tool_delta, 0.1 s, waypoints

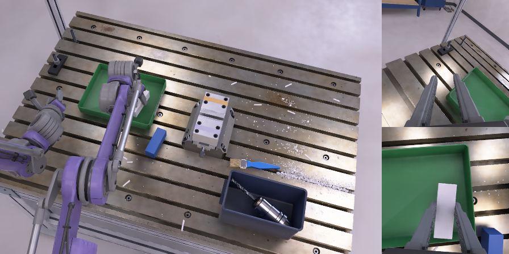R -141 1108 737, 11 97 23, 90 0 -43, 33. L -402 1020 681, -20 56 80, 76 -43 49, 32. Camera 1168, 3 87 49, 100 -4 0

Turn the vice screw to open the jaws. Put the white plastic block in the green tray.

R493501528500500501521 L500500500
